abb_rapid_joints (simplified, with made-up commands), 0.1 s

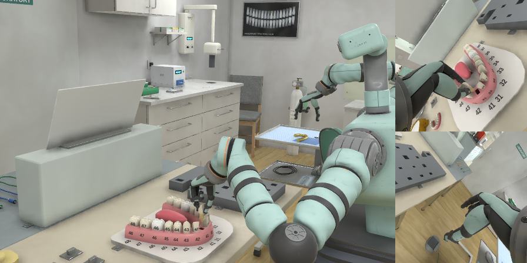R joints 76 135 -55 137 125 -59 39, 350 -368 246, -1 -1 -100, 99 11 -1, 48, tips 13 -2 104, 13 80 105, 5 37 62. L joints 10 67 11 134 91 -99 62, 411 333 103, 0 0 -100, -99 14 0, 4, tips 13 -27 104, 13 -51 105, 6 -38 53. Torso joints 218. Base. Camera -104 1231 556, 50 -84 -23, -86 -52 2
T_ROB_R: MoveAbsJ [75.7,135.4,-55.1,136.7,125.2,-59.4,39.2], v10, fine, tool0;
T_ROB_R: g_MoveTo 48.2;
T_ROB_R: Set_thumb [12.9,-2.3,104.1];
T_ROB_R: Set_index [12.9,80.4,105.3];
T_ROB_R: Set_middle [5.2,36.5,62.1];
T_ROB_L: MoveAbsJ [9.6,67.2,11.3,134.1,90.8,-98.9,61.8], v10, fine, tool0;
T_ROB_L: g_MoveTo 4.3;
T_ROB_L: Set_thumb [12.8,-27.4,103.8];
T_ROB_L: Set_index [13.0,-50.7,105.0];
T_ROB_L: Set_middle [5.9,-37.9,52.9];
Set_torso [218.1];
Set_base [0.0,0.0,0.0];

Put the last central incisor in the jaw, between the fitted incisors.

T_ROB_R: MoveAbsJ [75.7,135.5,-55.1,136.8,125.2,-59.4,39.2], v10, fine, tool0;
T_ROB_R: g_MoveTo 48.1;
T_ROB_R: Set_thumb [12.9,-2.2,104.2];
T_ROB_R: Set_index [13.0,80.5,105.3];
T_ROB_R: Set_middle [4.8,36.7,61.6];
T_ROB_L: MoveAbsJ [9.0,66.8,11.2,134.2,89.8,-98.7,61.5], v50, fine, tool0;
T_ROB_L: g_MoveTo 0.0;
T_ROB_L: Set_thumb [13.9,-40.8,99.1];
T_ROB_L: Set_index [15.1,-36.5,99.8];
T_ROB_L: Set_middle [5.8,-37.9,52.7];
Set_base [0.0,-0.1,0.0];
